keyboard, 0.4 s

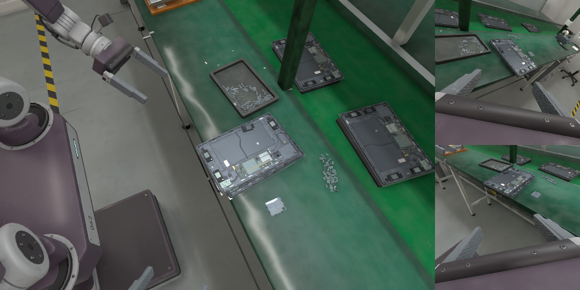R -111 594 25, 33 55 77, 94 -19 -28, 110. L -203 566 509, 79 49 -38, -32 -21 -93, 110. Camera 1456, -4 87 49, 100 5 0

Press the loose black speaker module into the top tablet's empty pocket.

R> f20 L> f20 s1
